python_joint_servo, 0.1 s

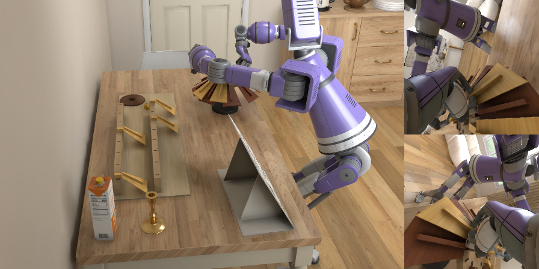R joints 121 60 -94 82 -42 92 39, 486 -237 182, 24 46 -85, -88 47 1, 0, tips 18 37 106, 19 55 108, 6 45 63, -10 43 55. L joints 123 7 -98 57 -36 85 41, 508 -97 182, 6 -53 -85, 99 12 0, 0, tips 19 -36 106, 19 -54 108, 7 -45 63, -10 -43 56. Torso joints 360. Base. Camera -398 1883 1147, 40 -77 -50, -89 -46 1
right.servo_j([2.121, 1.040, -1.633, 1.429, -0.738, 1.602, 0.674])
right.gripper.move(0.000)
right.move_thumb(0.018, 0.037, 0.106)
right.move_index(0.019, 0.055, 0.108)
right.move_middle(0.006, 0.045, 0.063)
right.move_ring(-0.010, 0.043, 0.055)
left.servo_j([2.151, 0.129, -1.709, 0.994, -0.636, 1.491, 0.713])
left.gripper.move(0.000)
left.move_thumb(0.019, -0.036, 0.106)
left.move_index(0.019, -0.054, 0.108)
left.move_middle(0.007, -0.045, 0.063)
left.move_ring(-0.010, -0.043, 0.056)
torso.move(0.360)
base.move(0.000, 0.000, 0.000)

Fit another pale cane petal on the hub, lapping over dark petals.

right.servo_j([2.110, 1.042, -1.633, 1.434, -0.749, 1.590, 0.661])
right.move_thumb(0.021, 0.054, 0.096)
right.move_index(0.022, 0.039, 0.096)
right.move_middle(0.006, 0.046, 0.063)
right.move_ring(-0.010, 0.044, 0.055)
left.servo_j([2.140, 0.134, -1.711, 1.000, -0.642, 1.478, 0.707])
left.move_thumb(0.020, -0.054, 0.095)
left.move_index(0.022, -0.038, 0.096)
